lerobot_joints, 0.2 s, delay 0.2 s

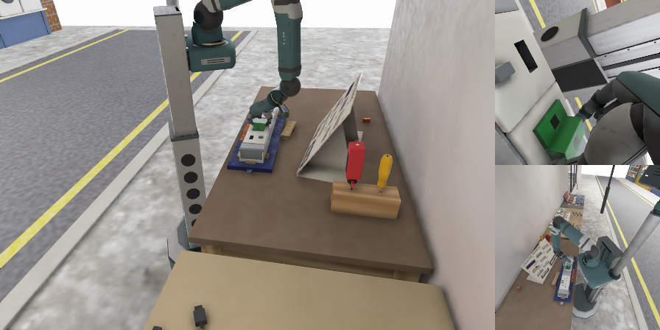R joints 52 59 117 50 143, 209 -177 88, 14 41 -90, -92 40 4, 30, tips 14 15 124, 15 77 125, 6 44 68. Torso joints 864. Base. Camera -135 -1376 688, 20 82 -54, 97 -25 -3
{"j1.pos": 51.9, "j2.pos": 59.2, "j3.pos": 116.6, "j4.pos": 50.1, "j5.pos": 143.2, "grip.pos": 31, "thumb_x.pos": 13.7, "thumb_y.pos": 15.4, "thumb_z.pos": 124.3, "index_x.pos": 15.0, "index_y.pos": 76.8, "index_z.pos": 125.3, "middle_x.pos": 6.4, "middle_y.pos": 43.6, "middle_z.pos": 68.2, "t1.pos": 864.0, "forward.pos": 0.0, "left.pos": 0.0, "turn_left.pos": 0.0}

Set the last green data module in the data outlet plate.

{"j1.pos": 52.5, "j2.pos": 59.2, "j3.pos": 116.3, "j4.pos": 50.4, "j5.pos": 143.2, "grip.pos": 16, "thumb_x.pos": 14.9, "thumb_y.pos": 19.6, "thumb_z.pos": 123.9, "index_x.pos": 15.3, "index_y.pos": 72.1, "index_z.pos": 124.4, "middle_x.pos": 6.4, "middle_y.pos": 43.6, "middle_z.pos": 68.6, "t1.pos": 863.9, "forward.pos": 0.0, "left.pos": 0.0, "turn_left.pos": 0.0}
